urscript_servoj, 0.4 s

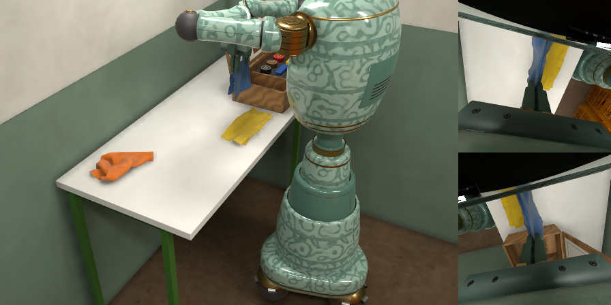R joints 73 6 -75 96 113 -129 26, 400 39 249, 6 2 -100, 96 26 6, 3. L joints 98 38 -103 123 112 -95 40, 372 134 249, 6 1 -100, -96 -26 -7, 4. Torso joints 421. Base. Camera -821 1414 1075, 57 -59 -57, -72 -69 0
servoj([1.2696, 0.0962, -1.3125, 1.6779, 1.9750, -2.2499, 0.4481]) # right
rq_move(248) # right
servoj([1.7044, 0.6583, -1.8060, 2.1509, 1.9462, -1.6631, 0.7034]) # left
rq_move(247) # left
set_torso([0.421])
set_base([0.000, 0.000, 0.0000])

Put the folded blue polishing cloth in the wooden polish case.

servoj([1.2658, 0.1295, -1.3010, 1.6948, 1.9712, -2.2484, 0.4269]) # right
rq_move(255) # right
servoj([1.7044, 0.6189, -1.8018, 2.1174, 1.9514, -1.6626, 0.7085]) # left
rq_move(255) # left
set_base([0.000, 0.000, 0.0002])
